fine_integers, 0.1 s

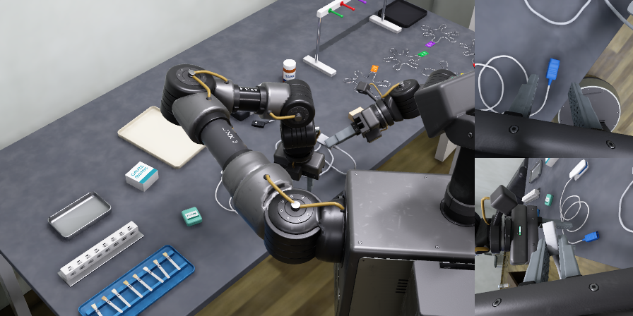R 524 174 161, -31 84 -44, 66 -15 -74, 14. L 471 242 72, 20 -7 -98, -34 -94 0, 42. Camera -678 279 1262, 72 7 -70, 9 -100 -1
52354,17368,16128,-18106,-9297,-1590,1402,47103,24178,7186,30400,-5381,3238,4206

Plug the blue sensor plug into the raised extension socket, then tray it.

52149,17346,16092,-18573,-7906,349,27,47103,24190,7188,30396,-5382,3241,4206
